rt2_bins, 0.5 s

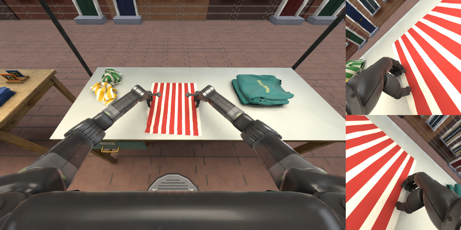R 627 -170 815, 0 0 -100, 100 0 0, 45, tips 15 17 124, 21 76 125, 4 76 125, -12 77 122, -28 79 109. L 629 165 815, 0 0 -100, -100 1 0, 44, tips 14 -17 124, 21 -76 125, 4 -76 125, -12 -77 122, -28 -79 109. Base. Head 0 54. Camera 67 0 1446, 58 0 -81, 0 -100 0

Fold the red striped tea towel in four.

0 128 128 128 128 128 128 181 128 135 129 128 121 128 128 120 128 128 121 128 128 121 128 128 128 128 128 128 128 174 128 123 128 128 134 127 128 134 128 128 135 128 128 135 128 128 128 128 128 128
